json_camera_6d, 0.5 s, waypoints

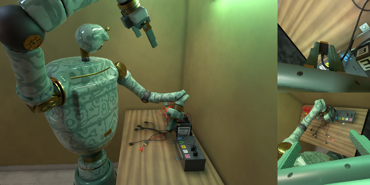R 26 -206 592, 41 56 72, 47 55 -69, 110. L 197 224 966, -33 95 0, 76 26 59, 21. Base. Camera 700, -2 -94 -34
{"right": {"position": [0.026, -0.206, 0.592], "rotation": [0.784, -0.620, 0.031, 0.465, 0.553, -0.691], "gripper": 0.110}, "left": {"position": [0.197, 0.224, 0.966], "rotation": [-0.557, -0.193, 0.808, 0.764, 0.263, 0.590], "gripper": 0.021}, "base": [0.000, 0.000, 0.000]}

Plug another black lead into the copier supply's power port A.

{"right": {"position": [0.026, -0.206, 0.593], "rotation": [0.784, -0.620, 0.031, 0.465, 0.553, -0.691], "gripper": 0.110}, "left": {"position": [0.251, 0.213, 0.938], "rotation": [-0.321, 0.006, 0.947, 0.936, 0.158, 0.316], "gripper": 0.000}, "base": [0.000, 0.000, 0.000]}
